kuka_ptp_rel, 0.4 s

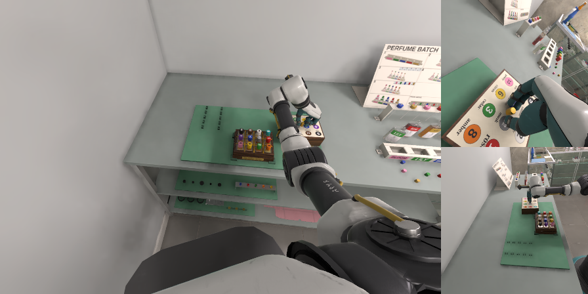R joints 42 21 49 -22 -92 88, 512 -533 86, 0 0 -100, -22 -98 0, 16, tips 15 32 125, 24 63 126, 6 62 126, -10 40 66, -22 39 59. Torso joints 439. Base. Camera 64 -25 673, 57 -16 -80, -28 -96 0

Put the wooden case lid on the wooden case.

PTP_REL {A1 0.02, A2 0.00, A3 -0.05, A4 0.01, A5 0.03, A6 0.00}
GRIP(0.0)
SET_thumb({thumb_x 0.1, thumb_y 6.5, thumb_z 0.1})
SET_index({index_x 0.1, index_y -7.2, index_z 0.2})
SET_middle({middle_x 0.0, middle_y -8.5, middle_z 0.2})
